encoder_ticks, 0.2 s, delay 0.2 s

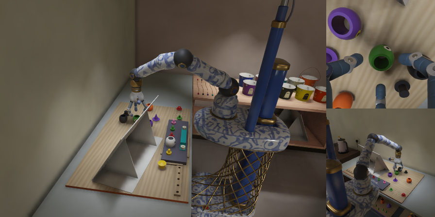R joints -28 55 -46 86 43 59 -20, 587 -4 86, -2 0 -100, 99 -15 -2, 63, tips 0 -40 146, 35 20 146, -34 20 146. Torso joints 556. Base. Camera 309 1219 787, 8 -88 -47, -99 -12 6
1725,2676,1527,3027,2539,2717,1818,63,0,-40,146,35,20,146,-34,20,146,556,0,0,2048

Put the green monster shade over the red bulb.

1725,2677,1530,3030,2542,2707,1814,64,0,-40,146,35,21,146,-34,20,146,556,0,0,2048
